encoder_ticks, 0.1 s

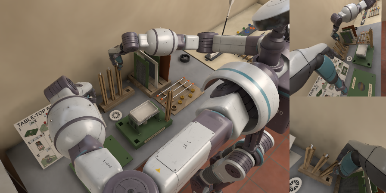R joints 69 7 -67 84 25 -88 63, 744 167 259, -1 -1 -100, 100 0 -1, 7, tips 22 38 153, 25 75 155, 9 54 81. L joints 56 105 -52 115 121 -53 -41, 458 519 427, 0 0 -100, -71 71 0, 119, tips 22 14 152, 30 -130 154, 6 -130 154. Torso joints 561. Base. Camera -192 769 1241, 50 -43 -75, -66 -75 0
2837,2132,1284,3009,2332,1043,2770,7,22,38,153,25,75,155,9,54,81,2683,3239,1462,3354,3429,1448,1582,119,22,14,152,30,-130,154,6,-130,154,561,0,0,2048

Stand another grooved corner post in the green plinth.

2842,2131,1288,3013,2337,1036,2766,0,24,58,147,28,55,148,9,55,79,2683,3240,1461,3355,3429,1449,1581,119,22,14,152,30,-130,154,6,-130,154,562,0,0,2048
